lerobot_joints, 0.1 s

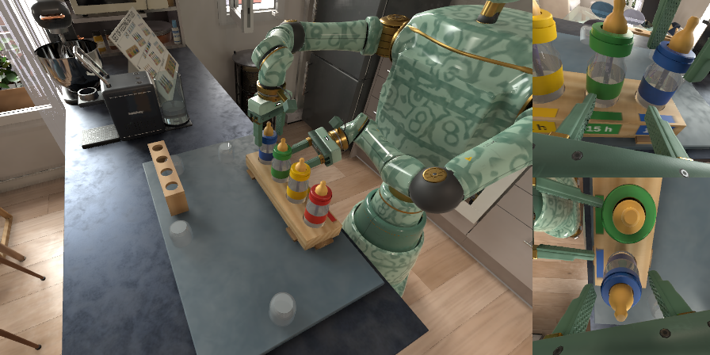R joints 93 31 -81 88 -134 121 89, 522 -157 137, -1 0 -100, 96 28 -1, 68. L joints 74 0 -104 105 36 -118 140, 472 -98 76, 93 -16 -34, -17 -99 0, 64. Torso joints 349. Base. Camera 824 386 572, -35 -63 -69, -89 45 3
{"right_j1.pos": 93.4, "right_j2.pos": 31.1, "right_j3.pos": -80.7, "right_j4.pos": 88.2, "right_j5.pos": -134.3, "right_j6.pos": 121.3, "right_j7.pos": 88.7, "right_grip.pos": 62, "left_j1.pos": 74.2, "left_j2.pos": 0.1, "left_j3.pos": -103.8, "left_j4.pos": 104.7, "left_j5.pos": 35.7, "left_j6.pos": -118.4, "left_j7.pos": 139.6, "left_grip.pos": 58, "t1.pos": 348.5, "forward.pos": 0.0, "left.pos": 0.0, "turn_left.pos": 0.0}

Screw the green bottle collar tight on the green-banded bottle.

{"right_j1.pos": 95.9, "right_j2.pos": 31.7, "right_j3.pos": -84.7, "right_j4.pos": 88.1, "right_j5.pos": -129.3, "right_j6.pos": 116.9, "right_j7.pos": 62.4, "right_grip.pos": 62, "left_j1.pos": 79.1, "left_j2.pos": 7.0, "left_j3.pos": -108.1, "left_j4.pos": 110.9, "left_j5.pos": 31.4, "left_j6.pos": -108.7, "left_j7.pos": 137.4, "left_grip.pos": 58, "t1.pos": 349.9, "forward.pos": -0.2, "left.pos": 0.1, "turn_left.pos": 0.0}
